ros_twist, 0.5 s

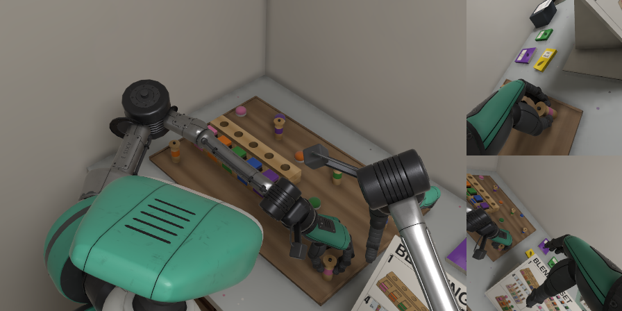R 418 -112 360, 0 -1 -100, 91 42 0, 96, tips 15 -12 123, 21 106 124, 4 106 125, -13 107 122, -28 104 102. L 477 39 46, -1 0 -100, -87 50 1, 15, tips 15 -32 124, 23 -62 125, 6 -62 125, -10 -40 63, -21 -39 58. Base. Camera -60 -443 1009, 40 61 -68, 83 -56 -2

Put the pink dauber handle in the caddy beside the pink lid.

right_twist: {linear: {x: 0.000, y: 0.000, z: 0.000}, angular: {x: 0.00, y: 0.00, z: 0.00}}
right_gripper: {position: 0.096}
right_thumb: {thumb_x: 0.000, thumb_y: 0.000, thumb_z: 0.000}
right_index: {index_x: 0.000, index_y: 0.000, index_z: 0.000}
right_middle: {middle_x: 0.000, middle_y: 0.000, middle_z: 0.000}
right_ring: {ring_x: 0.000, ring_y: 0.000, ring_z: 0.000}
right_little: {little_x: 0.000, little_y: 0.000, little_z: 0.000}
left_twist: {linear: {x: 0.010, y: 0.061, z: 0.078}, angular: {x: 0.00, y: 0.00, z: 0.00}}
left_gripper: {position: 0.000}
left_thumb: {thumb_x: 0.000, thumb_y: 0.000, thumb_z: 0.000}
left_index: {index_x: 0.000, index_y: 0.003, index_z: -0.001}
left_middle: {middle_x: 0.000, middle_y: 0.002, middle_z: -0.001}
left_ring: {ring_x: 0.000, ring_y: 0.000, ring_z: -0.008}
left_little: {little_x: 0.000, little_y: -0.001, little_z: -0.008}
cmd_vel: {linear: {x: 0.000, y: 0.000}, angular: {z: 0.000}}
